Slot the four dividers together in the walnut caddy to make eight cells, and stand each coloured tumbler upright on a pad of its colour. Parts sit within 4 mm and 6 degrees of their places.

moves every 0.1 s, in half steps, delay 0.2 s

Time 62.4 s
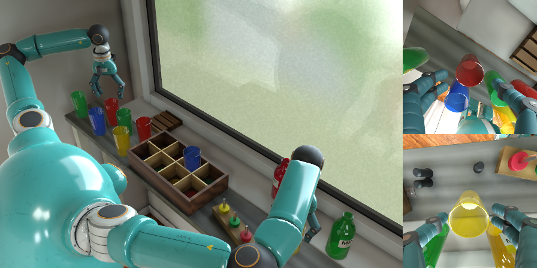C538 R560709411500600499432501573069t500456646i512543647m488543647e522657348 L412696559501600499596499471070t500544645i512457647m488457647e340649542

hold
L502524499
L501548497
L499556498
L499548498
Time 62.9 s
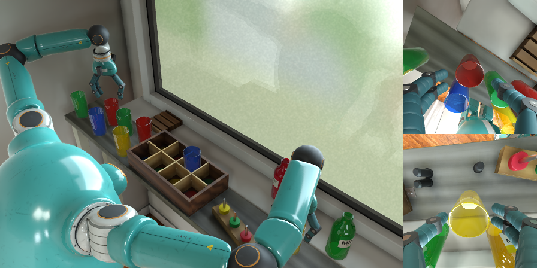C538 R560709411500600499432501573069t500456646i512543647m488543647e522657348 L412698558501600500596499471070t500544645i512457647m488457647e340649542

L500528500
hold
L500502500
hold
Lt500496500i500504500m500504500
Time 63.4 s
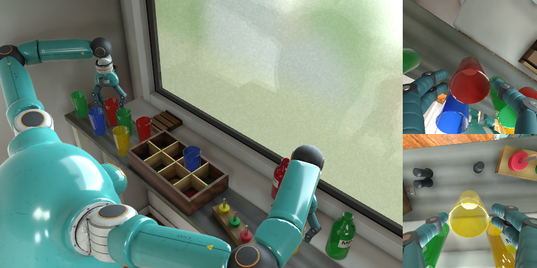C538 R560709411500600499432501573069t500456646i512543647m488543647e522657348 L412708558501600500596499471070t500544645i512457647m488457647e339651542

Lt500495500i500505500m500505500
Lt500495500i500505500
Lt500495500i500505500m500505500
Lt500495500i500505500m500505500
Lt500495500i500505500m500505500
